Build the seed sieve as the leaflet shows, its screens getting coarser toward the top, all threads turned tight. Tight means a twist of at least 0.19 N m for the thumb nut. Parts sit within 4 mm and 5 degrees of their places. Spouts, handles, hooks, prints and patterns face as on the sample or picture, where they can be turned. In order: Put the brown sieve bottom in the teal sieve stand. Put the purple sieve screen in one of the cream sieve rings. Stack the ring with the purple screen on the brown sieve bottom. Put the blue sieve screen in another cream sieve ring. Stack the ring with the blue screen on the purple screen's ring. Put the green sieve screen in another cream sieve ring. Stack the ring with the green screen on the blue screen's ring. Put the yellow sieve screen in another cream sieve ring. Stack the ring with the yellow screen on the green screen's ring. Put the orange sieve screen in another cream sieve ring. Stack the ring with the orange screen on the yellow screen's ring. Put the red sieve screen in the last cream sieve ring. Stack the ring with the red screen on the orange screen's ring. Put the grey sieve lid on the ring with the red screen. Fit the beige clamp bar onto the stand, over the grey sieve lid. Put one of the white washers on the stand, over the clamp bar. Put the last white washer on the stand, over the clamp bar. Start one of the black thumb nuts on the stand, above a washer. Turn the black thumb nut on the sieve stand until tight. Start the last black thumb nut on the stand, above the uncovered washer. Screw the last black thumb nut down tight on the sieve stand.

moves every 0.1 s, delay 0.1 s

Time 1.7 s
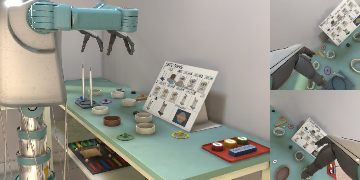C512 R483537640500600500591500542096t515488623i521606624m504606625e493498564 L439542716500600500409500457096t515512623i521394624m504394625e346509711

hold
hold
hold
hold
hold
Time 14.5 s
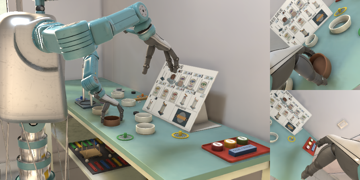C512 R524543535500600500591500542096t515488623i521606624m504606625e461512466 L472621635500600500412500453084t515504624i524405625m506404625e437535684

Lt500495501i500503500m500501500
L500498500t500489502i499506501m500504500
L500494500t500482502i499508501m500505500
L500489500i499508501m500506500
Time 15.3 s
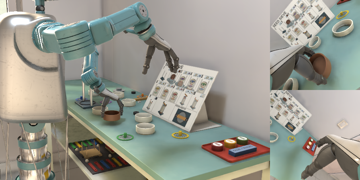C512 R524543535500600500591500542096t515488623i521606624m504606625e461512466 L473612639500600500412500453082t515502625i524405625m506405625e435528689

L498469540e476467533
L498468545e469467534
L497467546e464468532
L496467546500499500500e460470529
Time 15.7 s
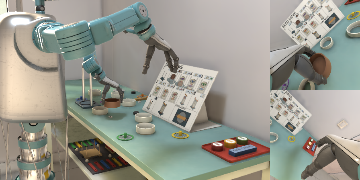C512 R524543535500600500591500542096t515488623i521606624m504606625e461512466 L472598657500600500412500453082t515502624i524405625m506405625e423515703

L496468546e454478528
L495468546500498500500e450487525
L493469546500498500500e449486521
L492468546500497500500e453484514
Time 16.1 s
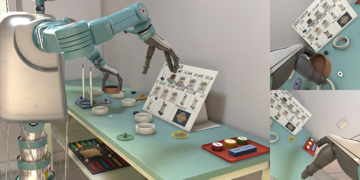C512 R524543535500600500591500542096t515488623i521606624m504606625e461512466 L470587673500600499413500451082t515502624i524405625m506405625e408509712

L491468545501496500500e453486512
L489468545501496500500e454490509
L486469544500496500500
L484468543500496500500e454503503
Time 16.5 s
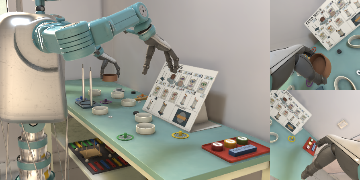C512 R524543535500600500591500542096t515488623i521606624m504606625e461512466 L465571695501600500416500446082t515502624i524405625m506405625e383503718

L481468542500496501500
L478468541500496501500
L475467538501495500500
L470468535501495500500
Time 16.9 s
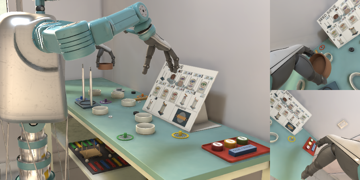C512 R524543535500600500591500542096t515488623i521606624m504606625e461512466 L457560710500600499419500442082t515502624i524405625m506405625e369505718

L466469531500496500500
L463476526500496501500
L462487520501496501500
L466509513501497500500
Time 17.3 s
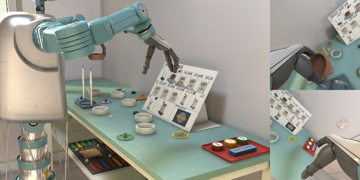C512 R524543535500600500591500542096t515488623i521606624m504606625e461512466 L441548723500600500423500436082t515502624i524405625m506405625e350513713

L471530508500497500500
L479546504500496501500
L486552502500496501500e484515490
L491555501500497500500
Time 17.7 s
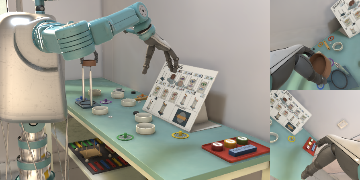C512 R524543535500600500591500542096t515488623i521606624m504606625e461512466 L431565725500600500426500433082t515502624i524405625m506405625e340521708

L493555501e496500497
L494556500500499500500e501491502
L496556500e512488508
L498555500e518489512
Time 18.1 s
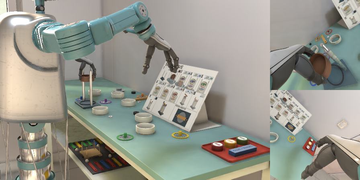C512 R524543535500600500591500542096t515488623i521606624m504606625e461512466 L429585726500600500427500431082t515502624i524405625m506405625e339520708

L498552500e524494512
L499546499
L499539499
L500529500
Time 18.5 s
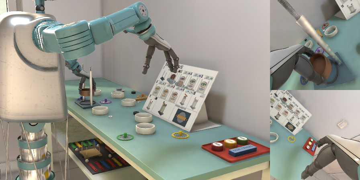C512 R524543535500600500591500542096t515488623i521606624m504606625e461512466 L428608725500600500427500431082t515502624i524405625m506405625e350518714

L500520500
L500511500
hold
hold
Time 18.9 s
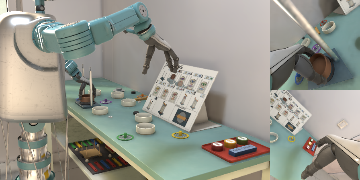C512 R524543535500600500591500542096t515488623i521606624m504606625e461512466 L428614725500600500427500431082t515502624i524405625m506405625e354519715

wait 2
L501502502
L501505502
L500506502t499486501i500509501
L500505501
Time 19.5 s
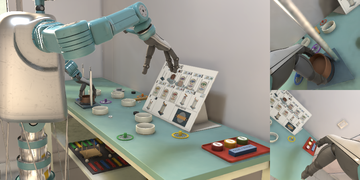C512 R524543535500600500591500542096t515488623i521606624m504606625e461512466 L428615726500600500427500431082t515502624i524405625m506405625e355519715

L500504500
L500504500
L500504500
L500503500t502486501e500504499
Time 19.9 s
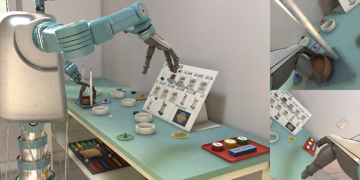C512 R524543535500600500591500542096t515488623i521606624m504606625e461512466 L428617726500600500427500431082t514502624i524405625m506405625e357519716

hold
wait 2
Lt501490501i499507501m500505500
L500499500t500497500i500502500m500502500
Lt500501500i500499500m500499500
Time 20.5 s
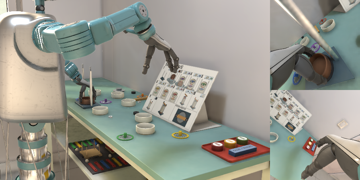C512 R524543535500600500591500542096t515488623i521606624m504606625e461512466 L428617726500600500427500431083t515503624i524405625m506405625e357520716

Lt500501500i500498500m500498500
L500499500t500501500i500498500m500498500
L500498500t500502500i500498500m500497500
L500493500t500505500i500494500m500495500
L500489499t500507499m500491500
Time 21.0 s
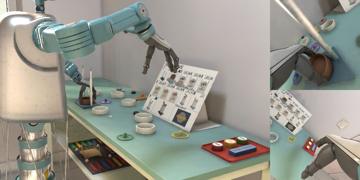C512 R524543535500600500591500542096t515488623i521606624m504606625e461512466 L428617726500600500427500431087t515505624i524403625m506402625e356520715

L500485500i499494499
L500483500i499497499
L500488500
hold
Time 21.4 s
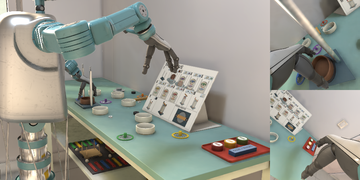C512 R524543535500600500591500542096t515488623i521606624m504606625e461512466 L428611726500600500427500431096t515511623i524396625m506394625e352519714

Li500499500
hold
hold
hold
L500489500t500490501i500505501m500505500
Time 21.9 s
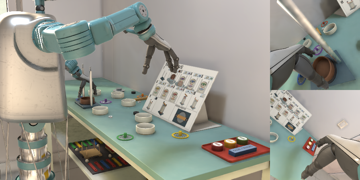C512 R524543535500600500591500542096t515488623i521606624m504606625e461512466 L428610726500600500427500431096t515512623i524395624m506394625e352518714

L500477500t500485501i500510501m500511500
L501463500t500485501i500512501m500512500
L502454499t500487500m500512500
L502448498500502500500t500487500i500508499m500512500
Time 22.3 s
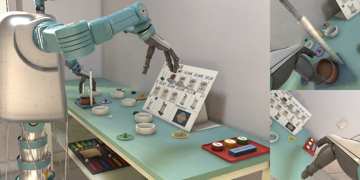C512 R524543535500600500591500542096t515488623i521606624m504606625e461512466 L429599726500600500428500431077t515497624i523407626m506404625e345516711

L502446498500504501500t500486500i500509499m500512500
L504447497500510500500t500488500i500509499m500512500
L506450496500515500500t500496500i500511500m500512500
L506454495500518500500t500498500i500511500m500505500
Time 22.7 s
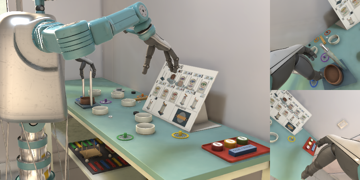C512 R524543535500600500591500542096t515488623i521606624m504606625e461512466 L430577725500600500421500439050t515483624i523417625m506419625e338514708

L507458495500519500500t500498500i500505500m500505500e497501499
L508462494500519500500i500505500m500503500e503502501
L510465493500519500500t500501500i500501500m500501500e509501505
L512468491500519500500t500496499i500504500m500503499
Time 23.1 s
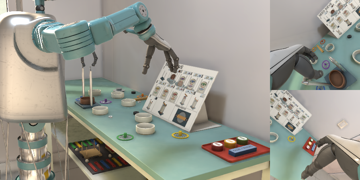C512 R524543535500600500591500542096t515488623i521606624m504606625e461512466 L433561723500600500409501459042t515481624i523424625m506425625e338514708

L515470490500519500500t500499500i501500500m500501500
L518475487500519501500t500494499i500502499m500503499
L521480484500519500500t500500501i501500500m501500500
L524487482500519500500t500501500i500500501
